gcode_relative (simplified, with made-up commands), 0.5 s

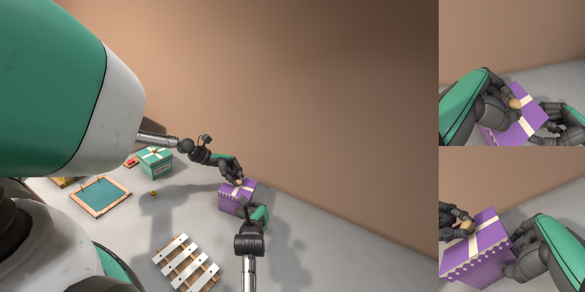R 536 -45 56, 45 71 -55, 84 -54 -1, 26, tips 15 19 124, 15 75 125, 6 44 74, -10 40 66, -21 39 60. L 573 9 122, -18 -76 -63, -98 22 1, 6, tips 15 -32 124, 15 -63 125, 7 -45 63, -10 -42 56, -22 -41 51. Base. Camera 53 -205 628, 73 42 -54, 53 -85 6

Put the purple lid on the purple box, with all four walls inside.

T1 G91 G1 X-3.6 Y-5.0 Z-1.1 A0.0 B0.0 C0.0 S25.8
T2 G91 G1 X0.5 Y1.9 Z-5.9 A0.1 B-0.5 C-0.5 S0.0
